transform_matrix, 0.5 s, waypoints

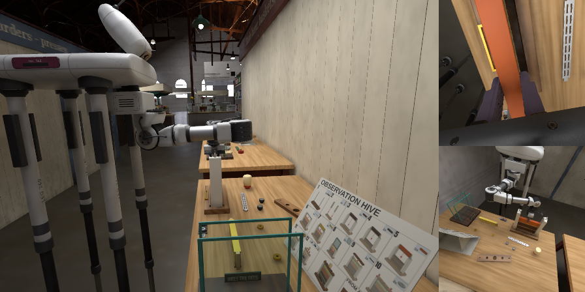R 501 281 213, 1 1 -100, 100 -1 1, 23. Base. Camera 466 -934 560, 5 98 -19, 100 -6 -3
matrix: 0.008 1.000 0.011 0.501 1.000 -0.008 0.012 0.281 0.012 0.011 -1.000 0.213; gripper: 0.023
base: 0.000 0.000 0.000

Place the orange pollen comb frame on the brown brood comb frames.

matrix: 0.010 1.000 0.012 0.501 1.000 -0.010 0.012 0.281 0.013 0.012 -1.000 0.212; gripper: 0.044
